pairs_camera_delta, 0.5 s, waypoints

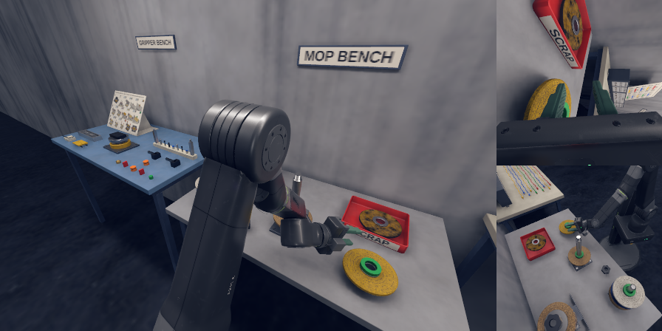R 329 225 655, 90 17 40, 33 -86 -39, 40. Camera 633, 0 -87 -50

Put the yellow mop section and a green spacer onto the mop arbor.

position x=-61 y=+71 z=-65 rotation rx=+2.8 ry=+1.8 rz=-11.1
